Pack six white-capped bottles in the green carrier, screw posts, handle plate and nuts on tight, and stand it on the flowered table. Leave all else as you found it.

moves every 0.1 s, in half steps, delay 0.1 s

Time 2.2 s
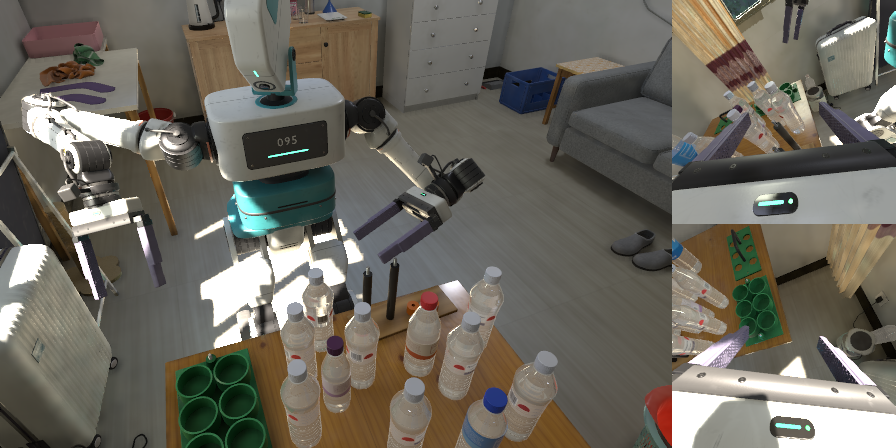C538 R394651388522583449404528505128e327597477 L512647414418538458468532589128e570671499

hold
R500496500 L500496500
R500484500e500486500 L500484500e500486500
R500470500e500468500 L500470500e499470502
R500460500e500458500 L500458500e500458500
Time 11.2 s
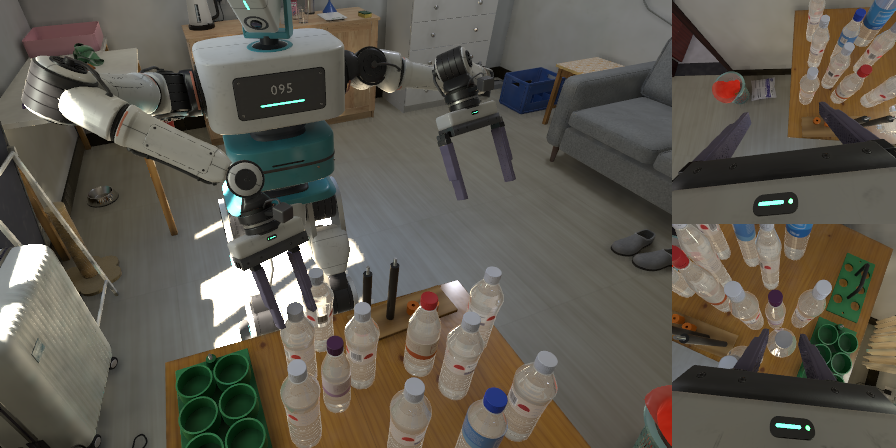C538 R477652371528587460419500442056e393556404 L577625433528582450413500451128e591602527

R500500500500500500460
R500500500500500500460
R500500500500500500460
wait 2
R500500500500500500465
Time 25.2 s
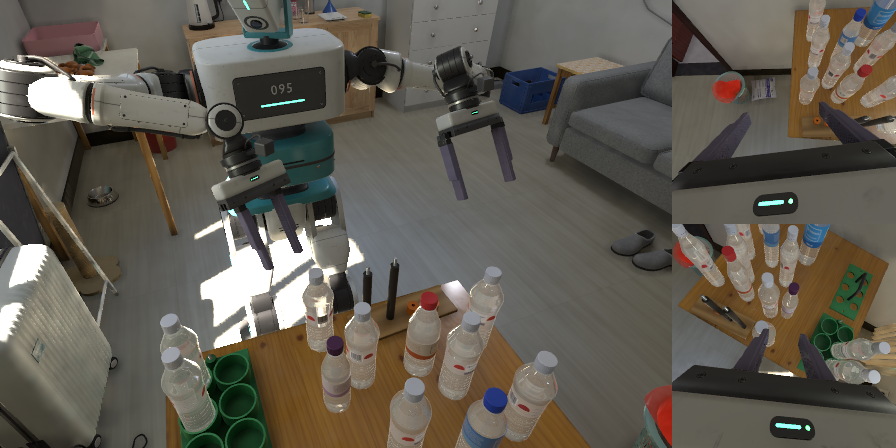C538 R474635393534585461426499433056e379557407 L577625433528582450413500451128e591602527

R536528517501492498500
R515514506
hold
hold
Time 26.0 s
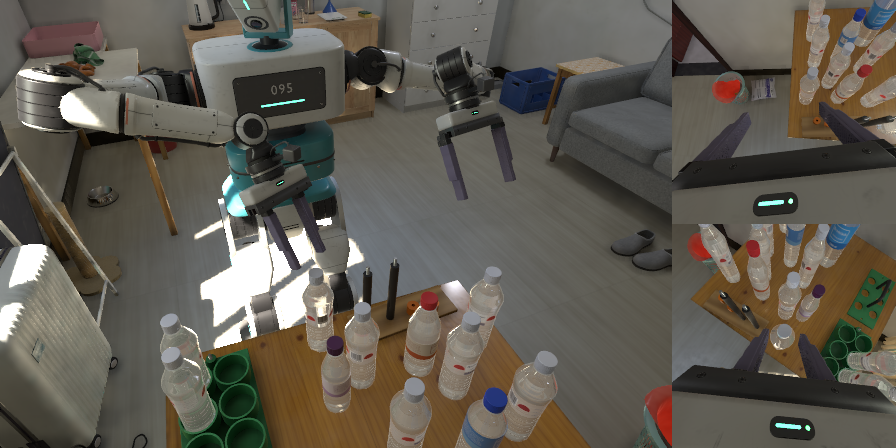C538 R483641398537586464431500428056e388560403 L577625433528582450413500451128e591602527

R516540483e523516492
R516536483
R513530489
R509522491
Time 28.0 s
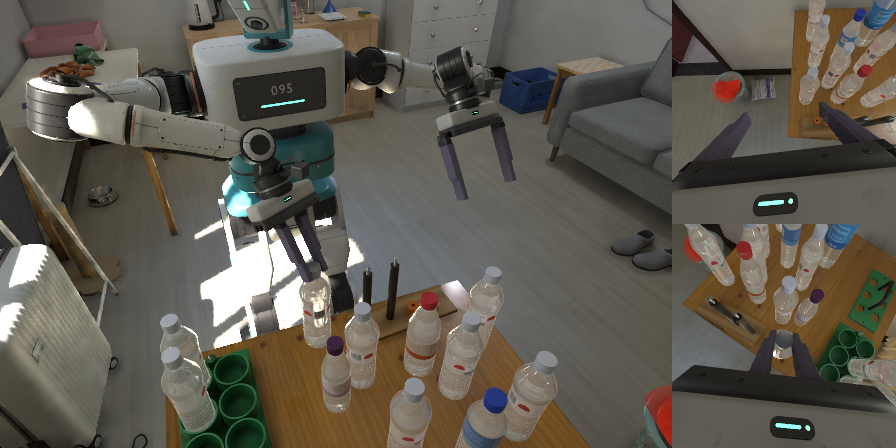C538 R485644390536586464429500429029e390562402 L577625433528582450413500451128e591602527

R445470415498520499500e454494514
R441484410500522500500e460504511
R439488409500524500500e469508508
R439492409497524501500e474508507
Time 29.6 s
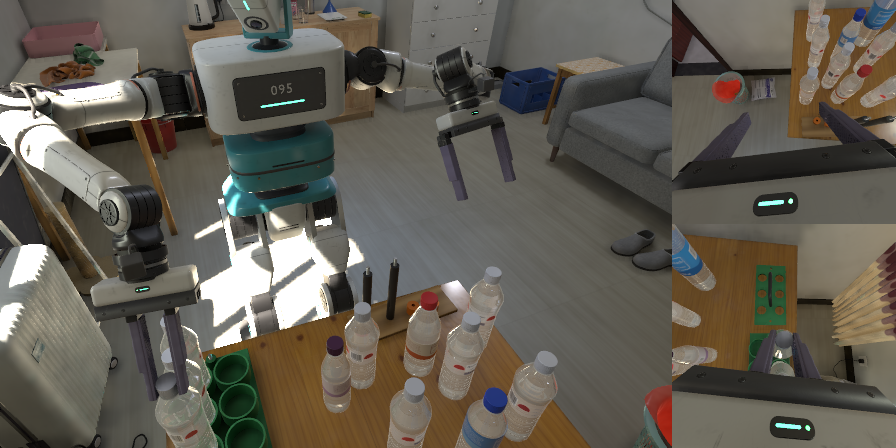C538 R435639328511586450403500478029e369567407 L577625433528582450413500451128e591602527

hold
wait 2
R502498501
R502502501
R502512501
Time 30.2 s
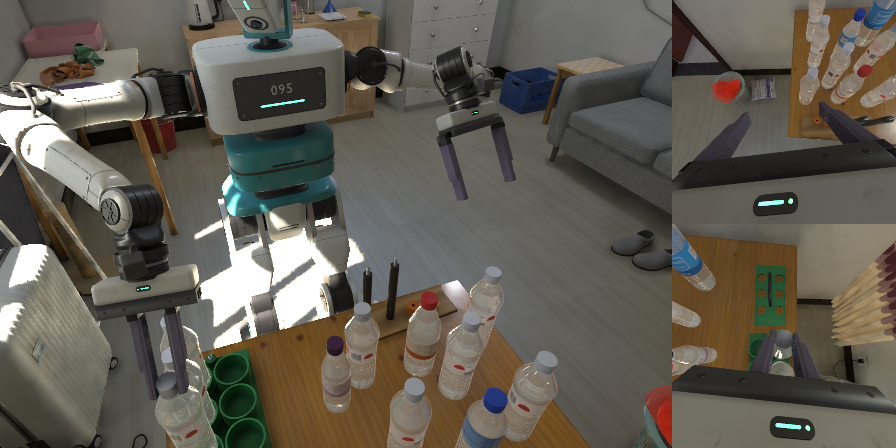C538 R436640328511586450403500478029e370567407 L577625433528582450413500451128e591602527

R502518501
R502522501
R500518500
R499510502
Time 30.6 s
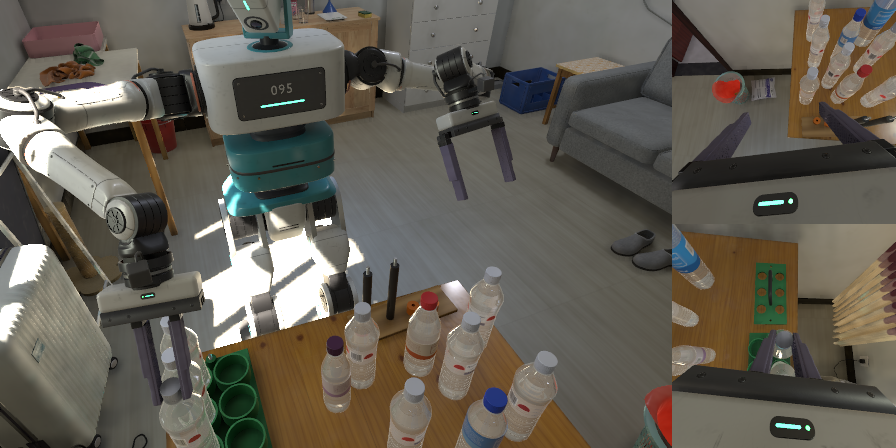C538 R436644328511586450403500478029e370569407 L577625433528582450413500451128e591602527

R499500502
hold
hold
R500514500
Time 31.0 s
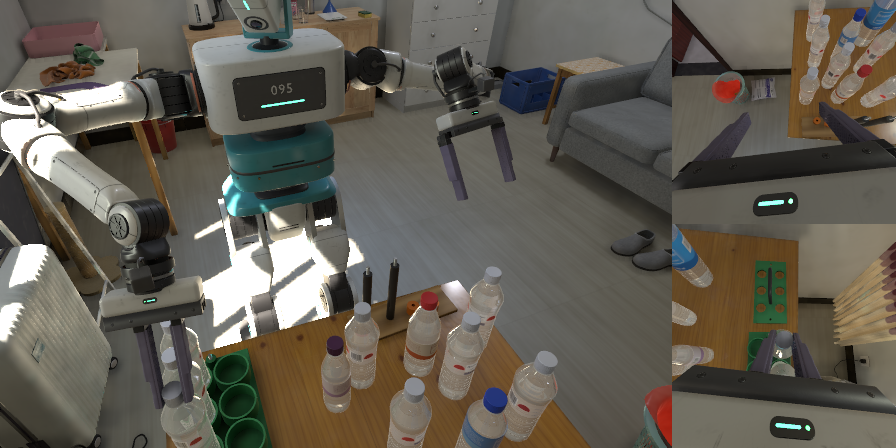C538 R436645328511586450403500478029e370570406 L577625433528582450413500451128e591602527

R500530500
R499522502
R500504500
hold
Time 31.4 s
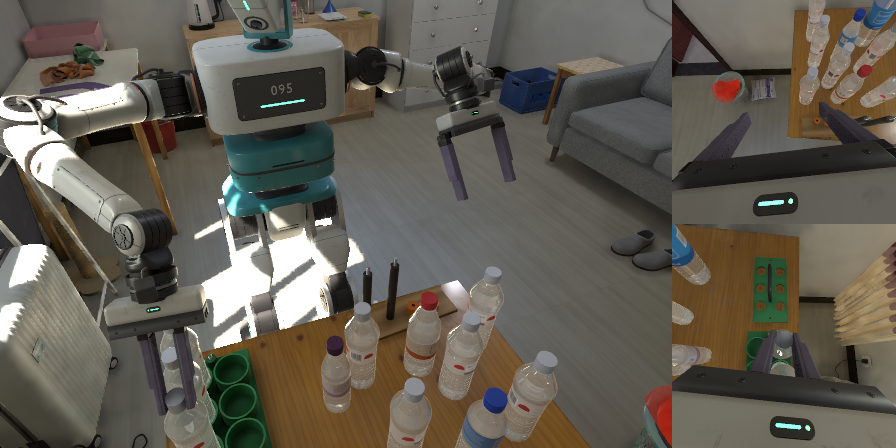C538 R436650328511586450402500478029e371572406 L577625433528582450413500451128e591602527

R502498501
R502500501500500500527
hold
hold
hold
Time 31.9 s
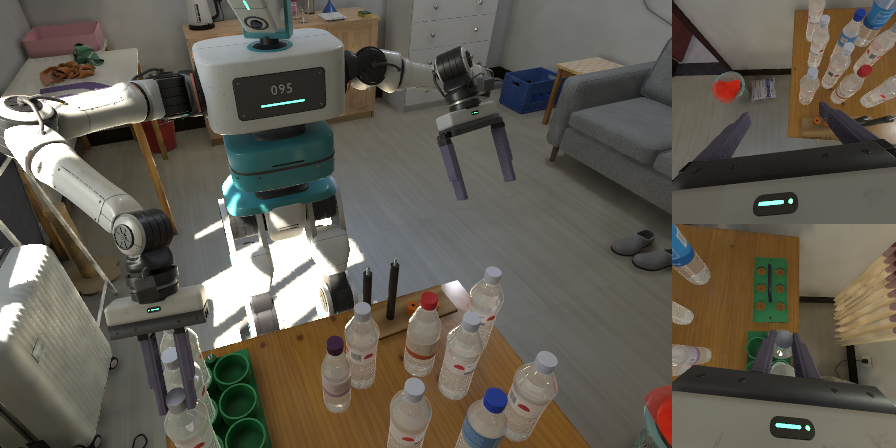C538 R436650328511586450402500478029e371572406 L577625433528582450413500451128e591602527

hold
hold
R498498504
R499478515
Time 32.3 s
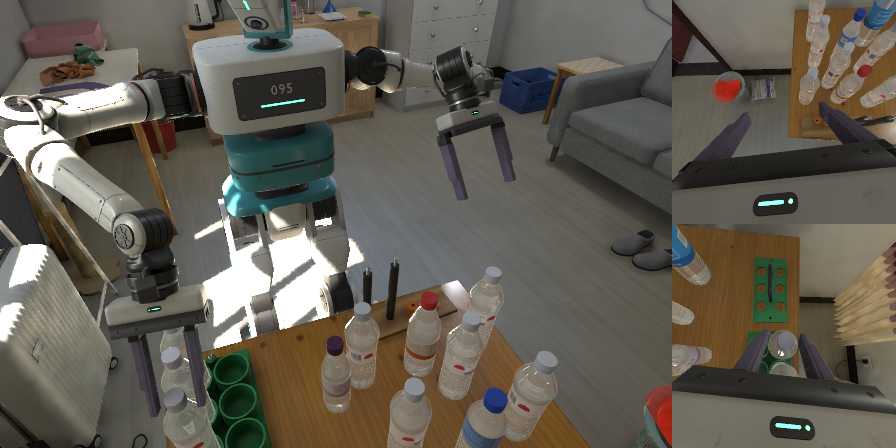C538 R436650328511586450403500478056e371572406 L577625433528582450413500451128e591602527

R503458529
R523458542500494500500e489472512
R545468548500490500500
R568482551500486500500
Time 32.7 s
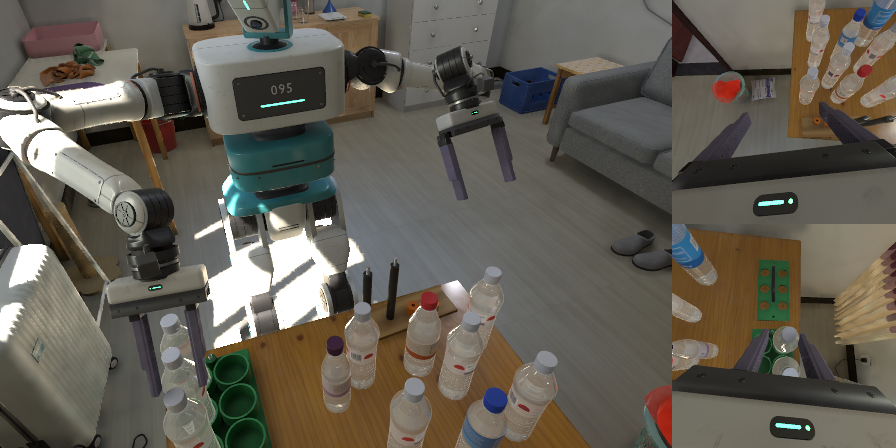C538 R438643334512585450403500476056e368568408 L577625433528582450413500451128e591602527

R585490554500482500500
R590494556502478501500
R590494556502476501500e543488487
R590494556501476498500e544484489
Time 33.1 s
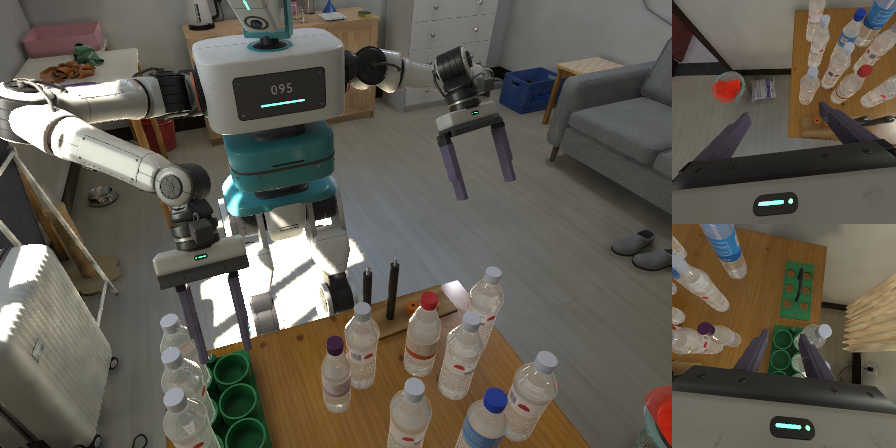C538 R458640347520586452408499461056e377564405 L577625433528582450413500451128e591602527

R590492556501474498500
R590492556500474500500
R589494558500476500500
R587494557500478500500
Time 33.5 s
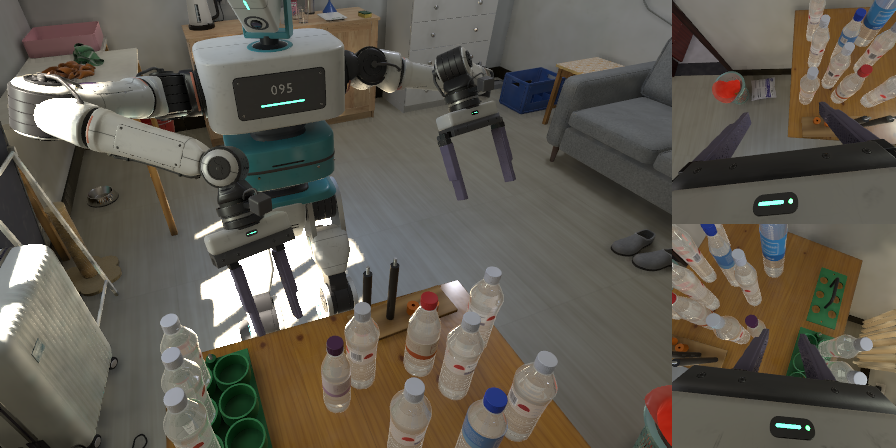C538 R475638358527586456416500446056e385563403 L577625433528582450413500451128e591602527

R588494555503478499500e562490494
R588496553503480499500
R581500547500482500500
R563514531500488500500
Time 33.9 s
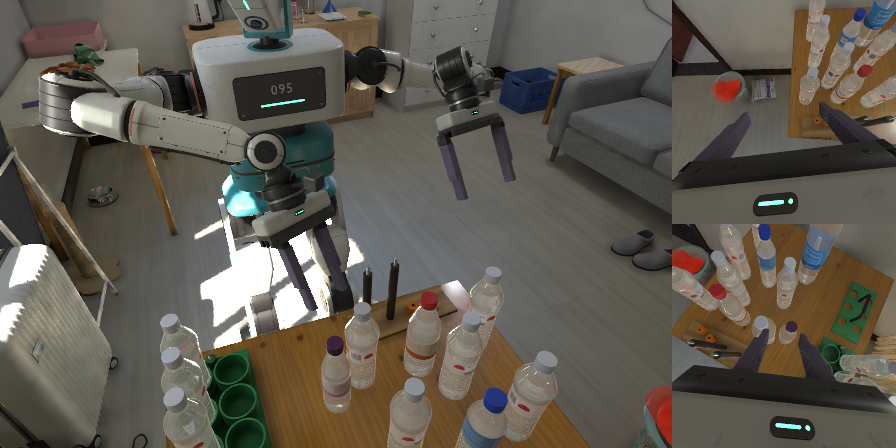C538 R497637372534586463426500432056e402561402 L577625433528582450413500451128e591602527

R543522509501494498500
R522518500
hold
R500500500498500499500
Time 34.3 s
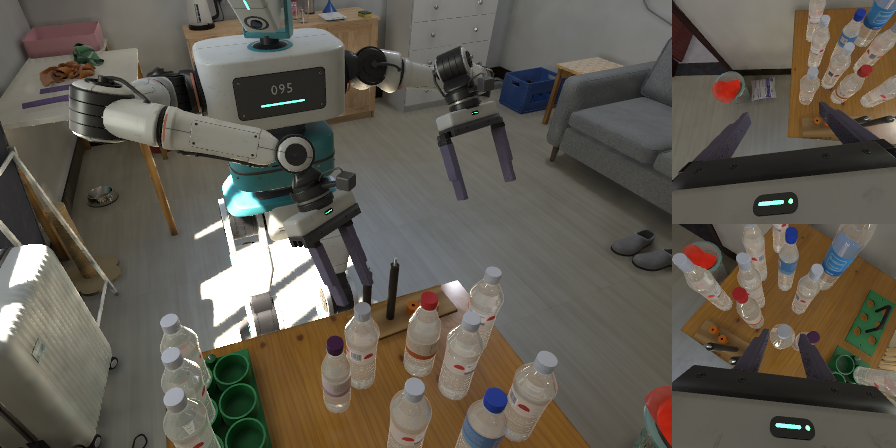C538 R505641375536586464429500429056e408564401 L577625433528582450413500451128e591602527

R498500499
hold
hold
hold
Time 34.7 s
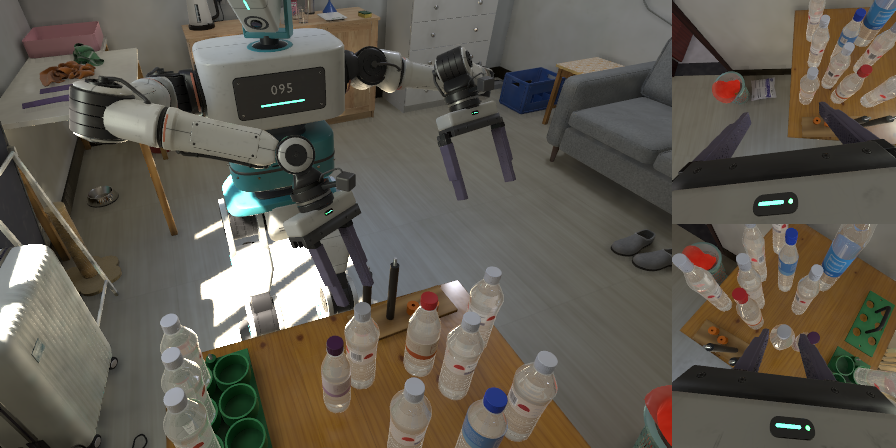C538 R505641375536586464429500429056e407564401 L577625433528582450413500451128e591602527

R505516494
R512534486
R516542483502498501500
R516536483
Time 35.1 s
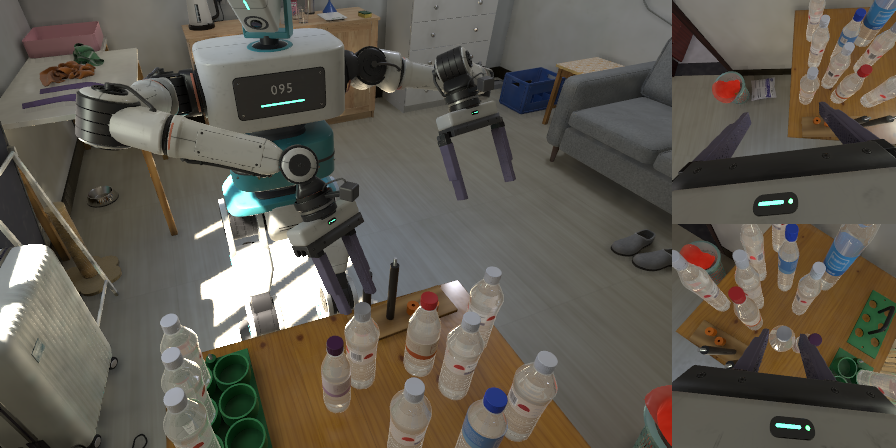C538 R507646372536586465430500429056e410567400 L577625433528582450413500451128e591602527

R513530489
R511522492
R505512496
R501504498
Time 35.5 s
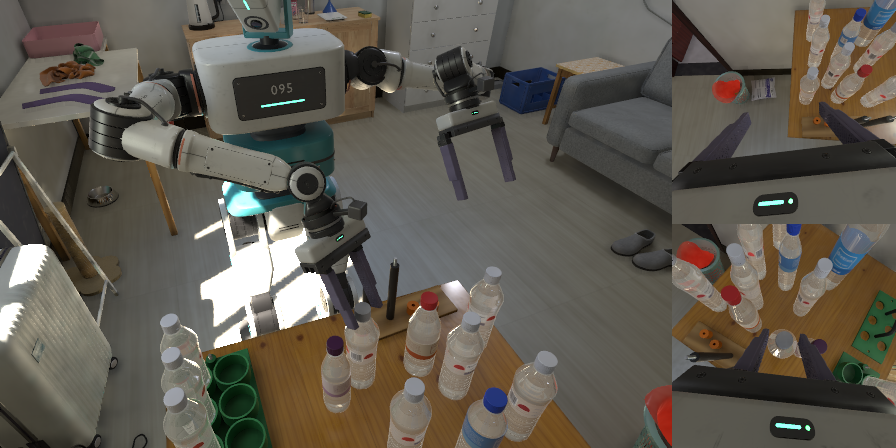C538 R509651370536586465430500429056e413571400 L577625433528582450413500451128e591602527

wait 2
R500500500500500500460
R500500500500500500460
R500500500500500500460
hold
R500500500500500500466
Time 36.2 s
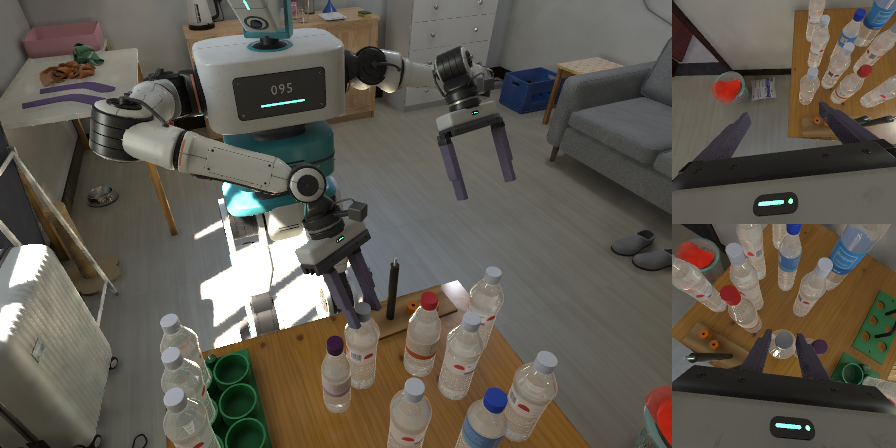C538 R509651370536586465430500429035e413571400 L577625433528582450413500451128e591602527

hold
R500488500
R499468502e497476505
R494442503498502499500
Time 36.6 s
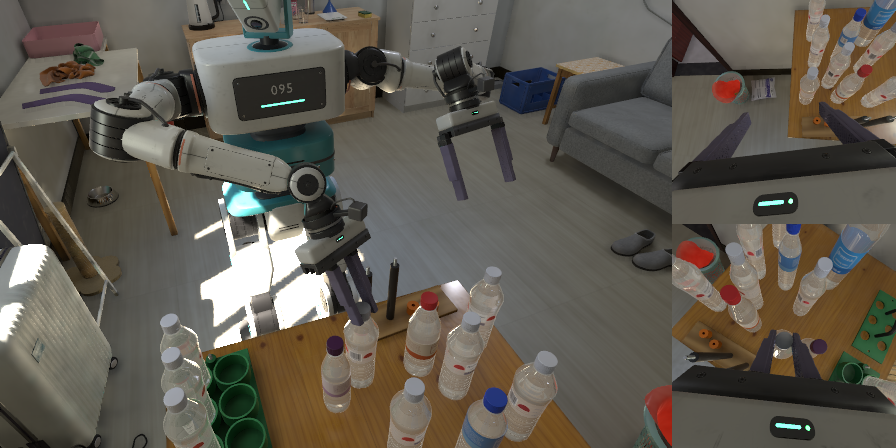C538 R509649370536586465430500429029e413569400 L577625433528582450413500451128e591602527

R483424511498506499500
R468434522500510500500
R452460531500512500500
R431484532500514500500
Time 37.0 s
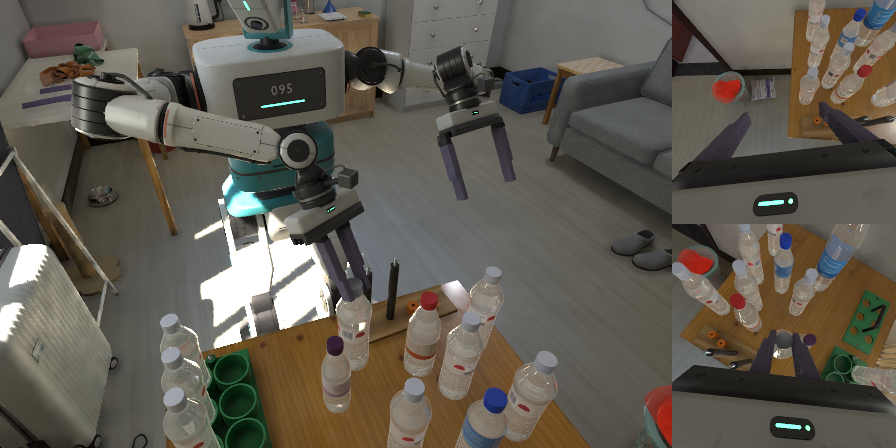C538 R502637375534586462425500433029e406561402 L577625433528582450413500451128e591602527

R414494522500516500500
R403498508500518500500e429486510
R401498495499520502500e425488513
R400498488501520503500e426496516
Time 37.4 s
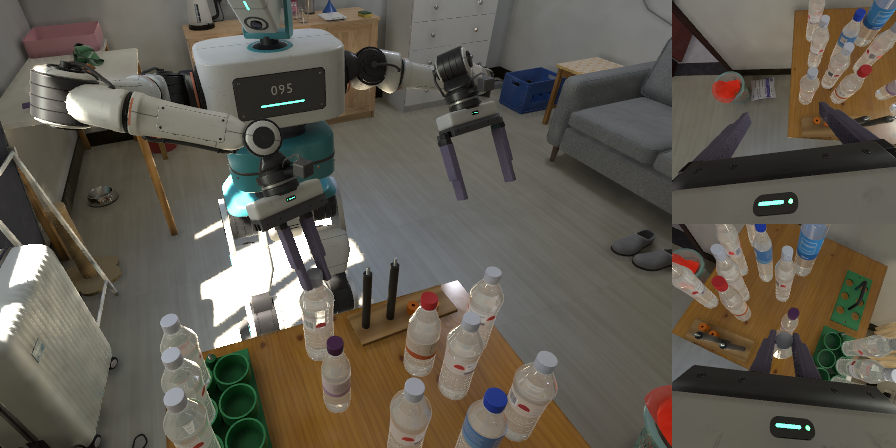C538 R482636377529586457417500444029e390558404 L577625433528582450413500451128e591602527

R401498486502520501500e424502519
R400498484500520500500e423504523
R402496485500520500500e423508527
R402498485499518502500e425512531
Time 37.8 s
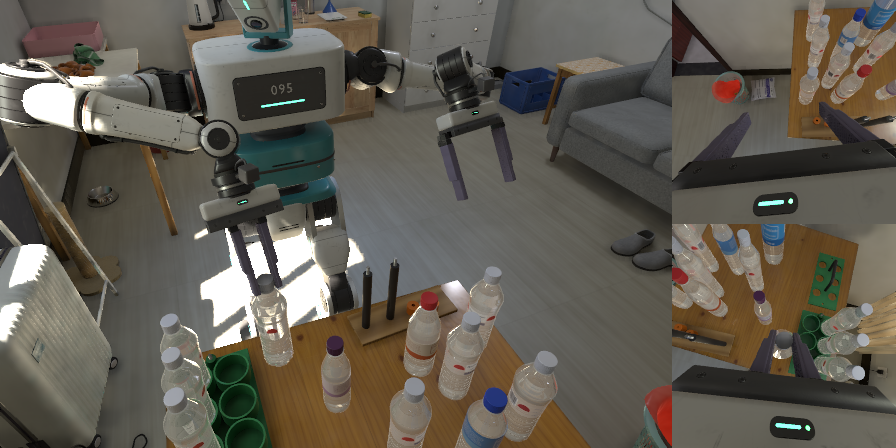C538 R463636374523586454411500455029e377559407 L577625433528582450413500451128e591602527

R404500486499516502500e423520534
R418506489499512502500e433518533
R440514493500508500500
R466514496
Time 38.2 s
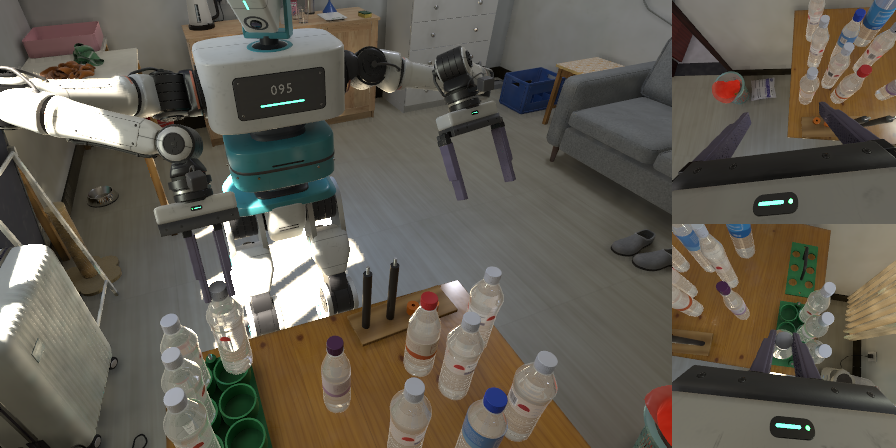C538 R442638371518586452406500466029e358564416 L577625433528582450413500451128e591602527

hold
hold
hold
R499496502
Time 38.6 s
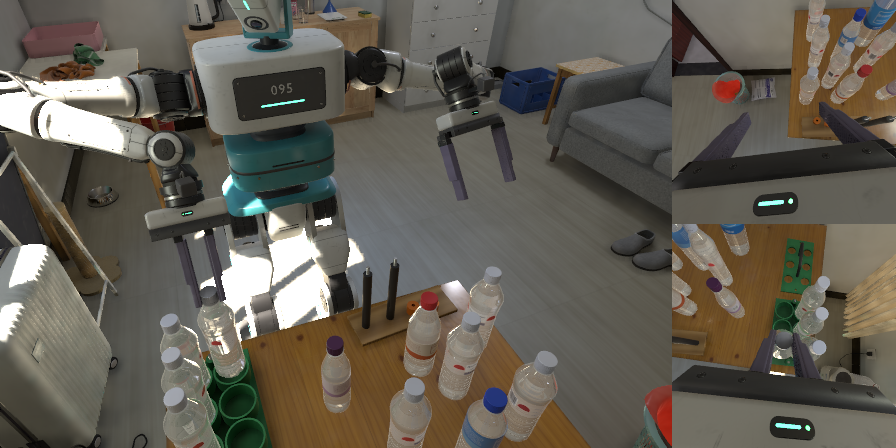C538 R441639371517586452406500466029e357565416 L577625433528582450413500451128e591602527

R499498502
R499508502
R499520502
R499524502
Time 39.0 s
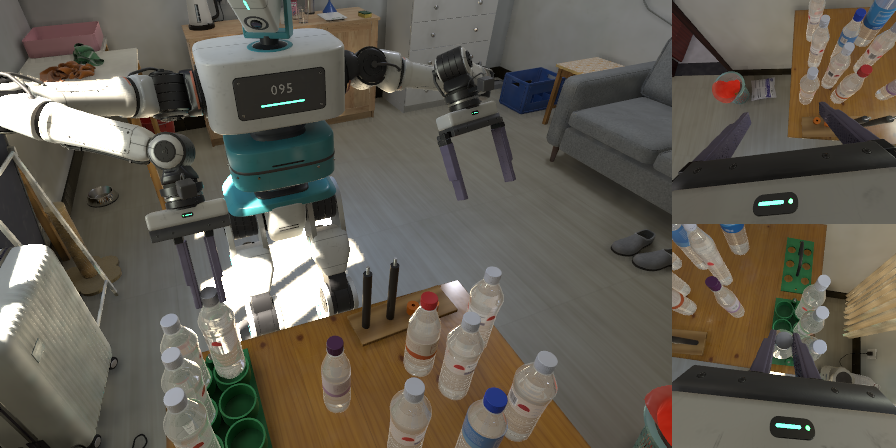C538 R440642371517586452406500466029e357566416 L577625433528582450413500451128e591602527

R500522500
R500512500
hold
hold
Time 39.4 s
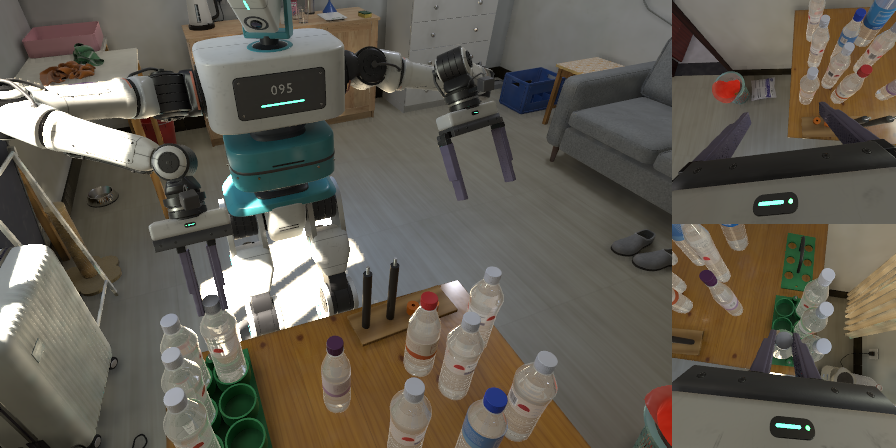C538 R440645371517586452406500466029e357567415 L577625433528582450413500451128e591602527

R499514502
R500530500
R499524502
hold
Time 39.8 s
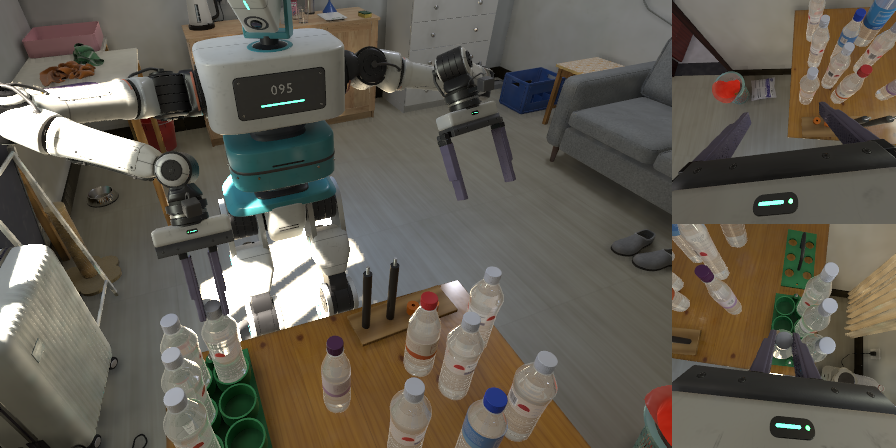C538 R440650370517586452406500466029e358569414 L577625433528582450413500451128e591602527

hold
hold
R500500500500500500527
hold
hold
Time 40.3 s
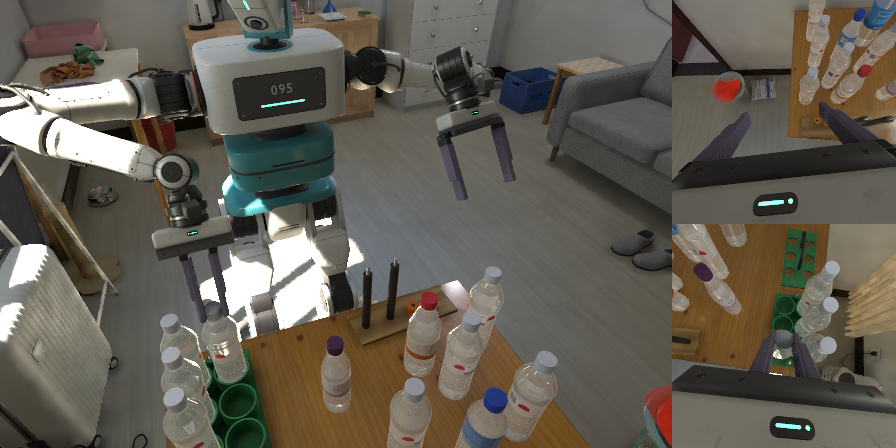C538 R440650371517586452406500466029e358569414 L577625433528582450413500451128e591602527

R500500500
hold
hold
R499496502e504488502
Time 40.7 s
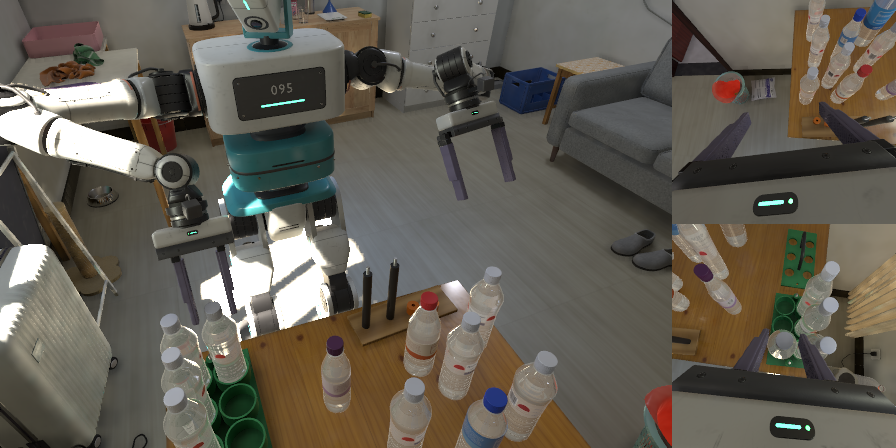C538 R440650371517586452406500466056e358569414 L577625433528582450413500451128e591602527

R495476513e493486510
R493456526e482486518
R498454521500498500500e485486515
R510464507498496499500e499486506
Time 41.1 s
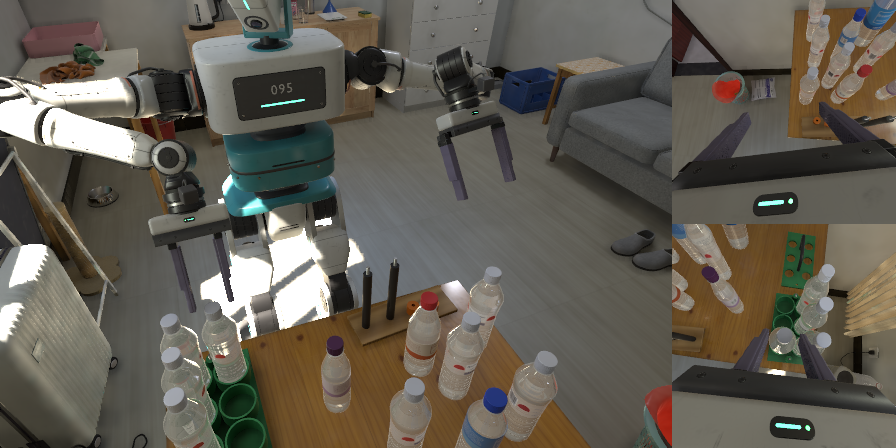C538 R439642374518586452406500465056e355566417 L577625433528582450413500451128e591602527

R534482491496496498500
R560492475496494498500
R583496462496490498500
R597498456493488496500
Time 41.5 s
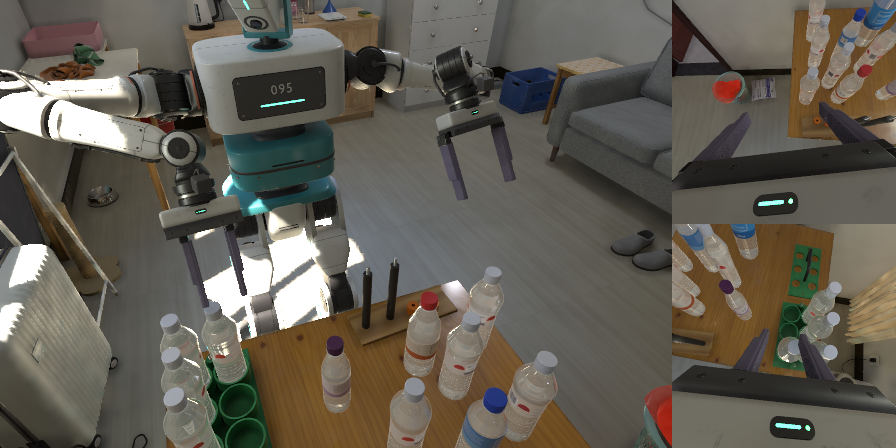C538 R449639371521585451408500462056e361564414 L577625433528582450413500451128e591602527

R602498456491486495500e580492463
R602498456491486495500e578496468
R603498455492486494500e577504473
R603498455492484494500e576508476
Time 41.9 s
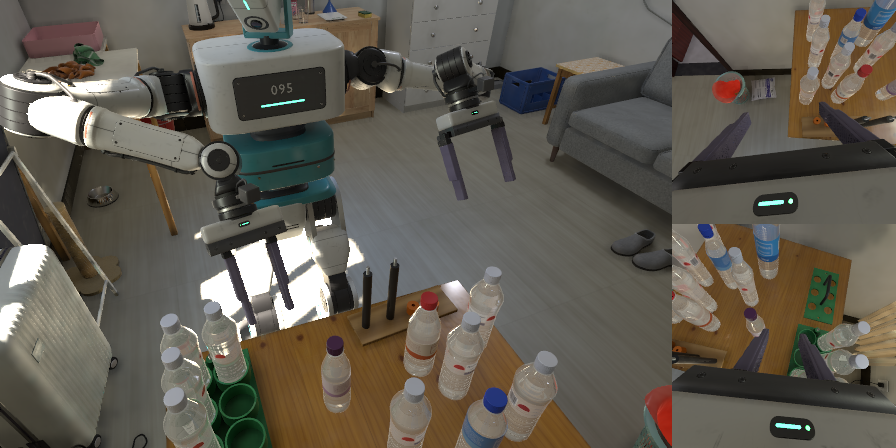C538 R471639361528581449412500453056e379562405 L577625433528582450413500451128e591602527

R601498454491484495500
R601498454489484494500
R603500455490486493500
R601500454492486494500
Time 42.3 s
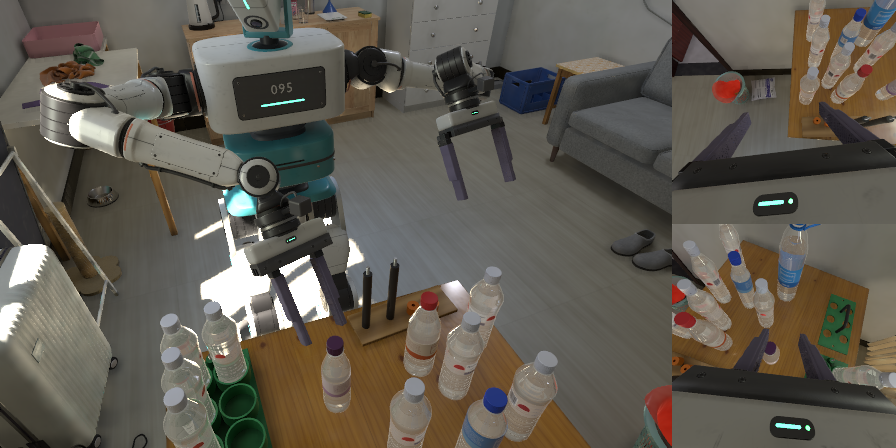C538 R497639350538576448419500442056e400567400 L577625433528582450413500451128e591602527

R599502453493488496500e587524498
R595506453493490496500
R580512459493492496500
R559516465495494497500
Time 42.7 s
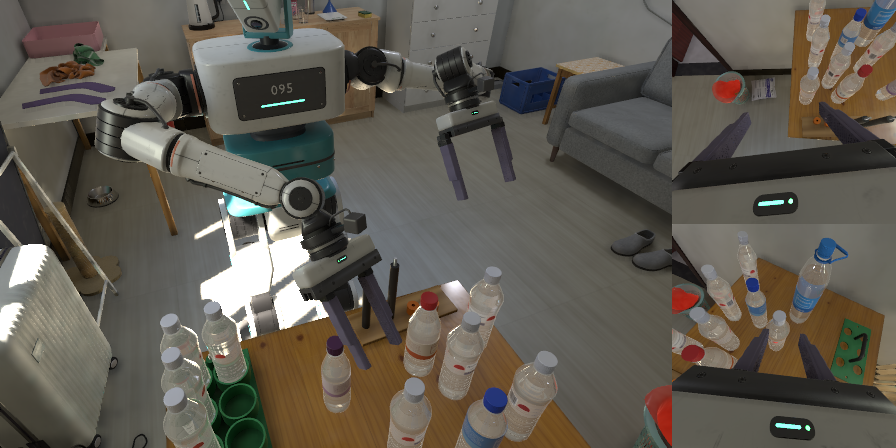C538 R517641341543573448423500436056e419573400 L577625433528582450413500451128e591602527

R530510477
hold
R499500497
hold
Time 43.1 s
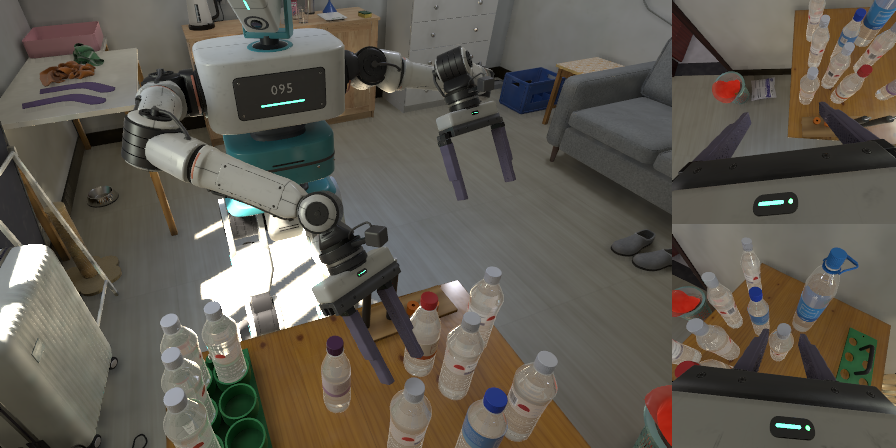C538 R521642338545573448424499435056e423576401 L577625433528582450413500451128e591602527

R501502498
R508514489
R517526480
R521532477501500498500
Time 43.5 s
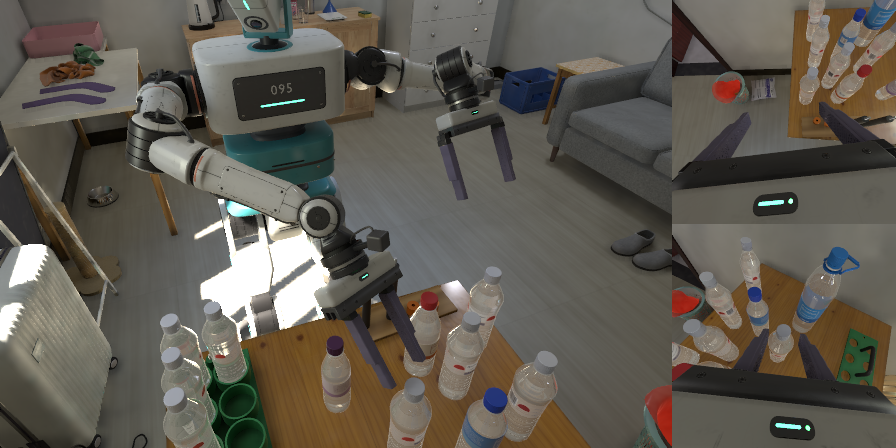C538 R523645336545573448424499435056e426579402 L577625433528582450413500451128e591602527

R521530477
R516524482
R512518486
R506510492
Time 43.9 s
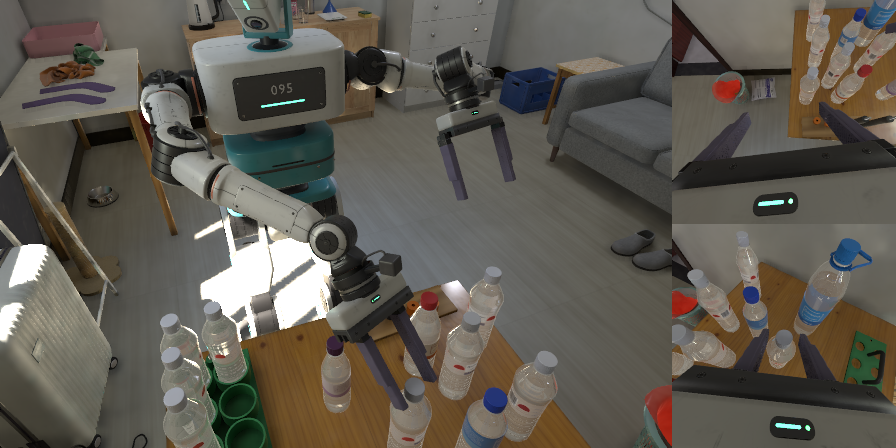C538 R526650332545572448424500435056e431585403 L577625433528582450413500451128e591602527

hold
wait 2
R500500500500500500460
R500500500500500500460
R500500500500500500460
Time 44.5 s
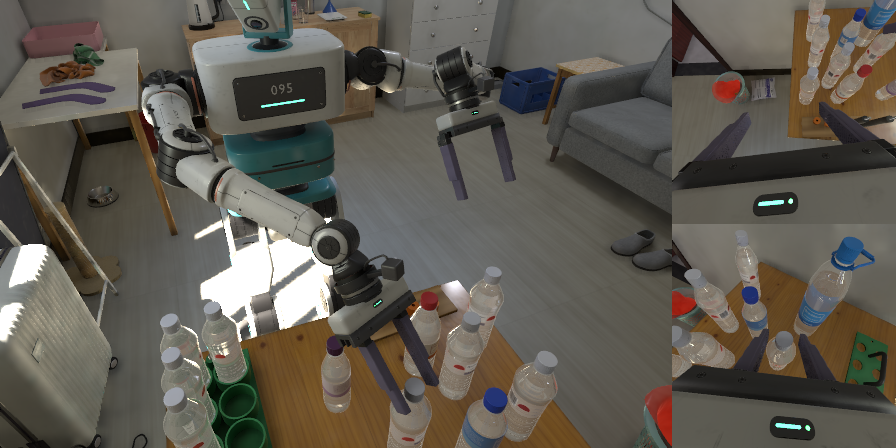C538 R527651331545572448424500435056e433586404 L577625433528582450413500451128e591602527

hold
R500500500500500500460
R500500500500500500470
hold
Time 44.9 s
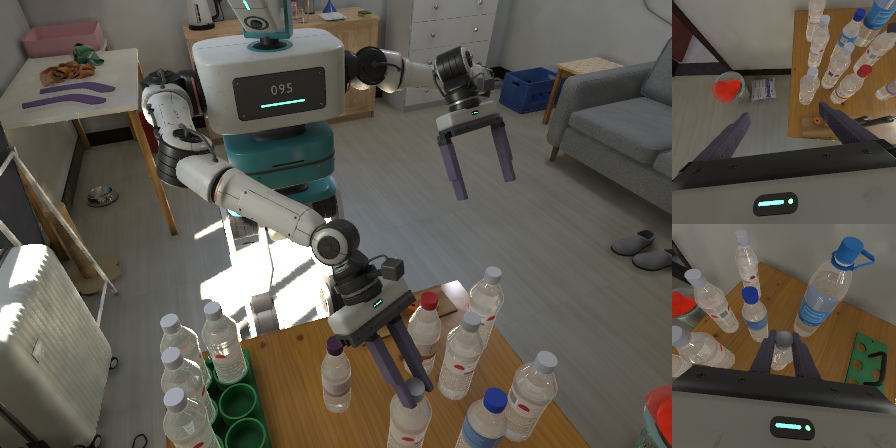C538 R527651331545572448424500435029e433586404 L577625433528582450413500451128e591602527

hold
R498486499
R497462501
R484438501498502499500
R461426505498506499500
R434440506500508500500
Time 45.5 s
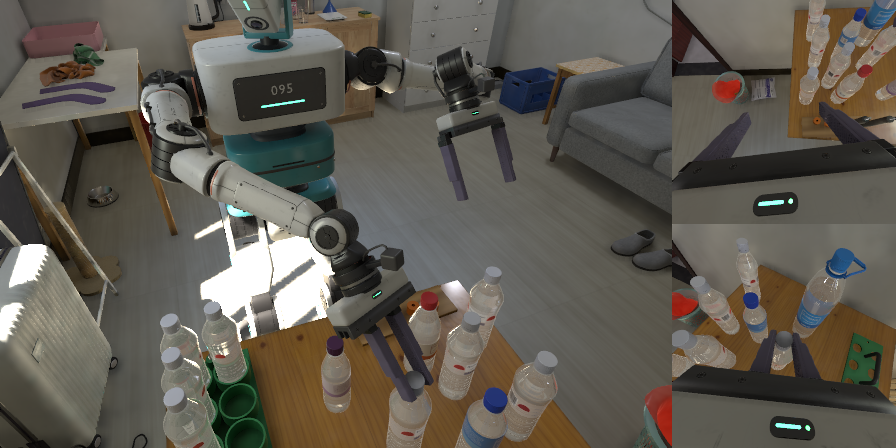C538 R525645332545572447424500435029e430582403 L577625433528582450413500451128e591602527

R411464510500510500500
R397486511500512500500e406456489
R393494514500514500500e410464495
R393496518500516500500e411474501
